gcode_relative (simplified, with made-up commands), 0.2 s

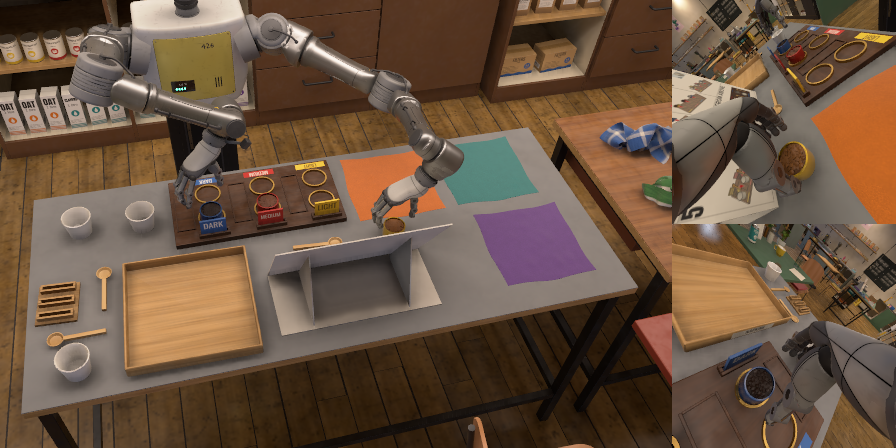R 491 -38 934, 1 1 -100, 45 -89 -1, 96, tips 10 -5 134, 25 107 136, 7 107 136, -11 108 131. L 651 457 891, 0 0 -100, 1 100 0, 79, tips 11 -3 134, 25 -99 135, 6 -99 135, -11 -99 131. Base. Camera 1811 -68 2231, -64 20 -74, 26 97 3

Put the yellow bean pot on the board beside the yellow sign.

T1 G91 G1 X-4.2 Y-44.1 Z-0.4 A-0.3 B-0.2 C3.1 S95.8
T2 G91 G1 X-0.4 Y-0.5 Z-8.1
